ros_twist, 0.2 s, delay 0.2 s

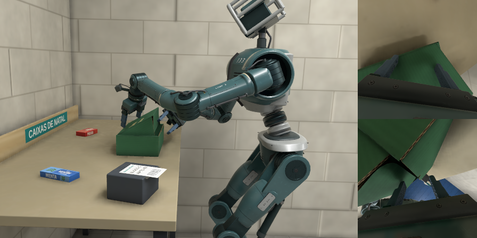R 426 -27 98, 43 84 -33, -63 1 -78, 59. L 576 -22 122, 23 -47 -86, -54 -79 29, 91. Base. Camera 358 1391 388, 0 -98 -18, -100 -1 2

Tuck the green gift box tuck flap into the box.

right_twist: {linear: {x: -0.050, y: 0.004, z: -0.012}, angular: {x: 0.00, y: -0.04, z: 0.00}}
right_gripper: {position: 0.050}
left_twist: {linear: {x: -0.012, y: -0.003, z: -0.009}, angular: {x: 0.07, y: -0.22, z: -0.04}}
left_gripper: {position: 0.091}
cmd_vel: {linear: {x: 0.000, y: 0.000}, angular: {z: 0.00}}
